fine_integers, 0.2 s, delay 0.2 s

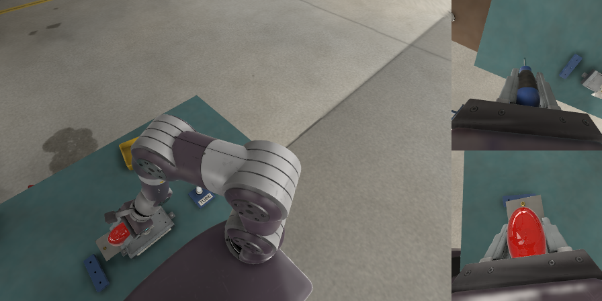R 345 75 147, 17 68 -71, 98 -2 22, 56. L 323 440 256, 5 -1 -100, 30 -96 2, 30. Base. Camera -6 -48 858, 43 -38 -82, -66 -75 0
34454,7531,14732,-17807,-19119,-9350,5560,32326,44029,25607,30889,4672,734,3001,0,0,0

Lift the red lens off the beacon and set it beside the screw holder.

34069,17821,14619,-17767,-19078,-9362,4570,32462,44158,25538,30868,4672,704,2086,3,11,-2
